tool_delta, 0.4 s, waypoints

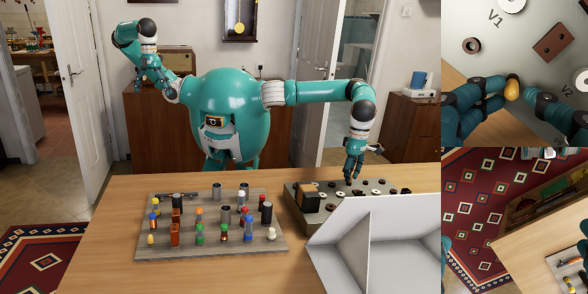R -273 295 1196, 0 100 0, 94 0 -34, 126, tips 0 -75 146, 12 74 147, -12 74 147. L 447 520 905, 0 100 1, -68 1 -73, 17, tips 0 18 145, 12 -17 146, -12 -17 147. Base. Camera 610, 0 41 91, 100 0 0

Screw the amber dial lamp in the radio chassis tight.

R500500500 L503499499500500397501t500500500i500499500m500499500 B500500500
